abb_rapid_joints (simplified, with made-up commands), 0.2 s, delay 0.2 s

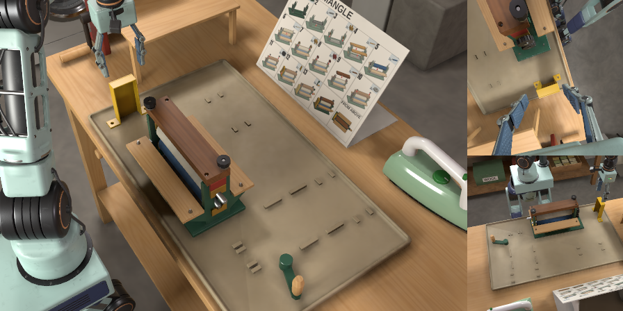R joints -58 26 -15 88 7 67 137, 382 378 210, 0 -1 -100, -100 8 0, 84. Torso joints 370. Base. Camera -9 -695 1112, 37 55 -75, 83 -56 0
MoveAbsJ [-58.4,25.5,-15.2,88.3,6.7,67.3,136.7], v10, fine, tool0;
g_MoveTo 84.5;
Set_torso [369.8];
Set_base [0.0,0.0,0.0];

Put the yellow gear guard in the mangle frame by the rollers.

MoveAbsJ [-58.4,27.9,-13.9,88.6,6.9,64.1,133.9], v50, fine, tool0;
Set_base [-0.1,0.1,0.0];
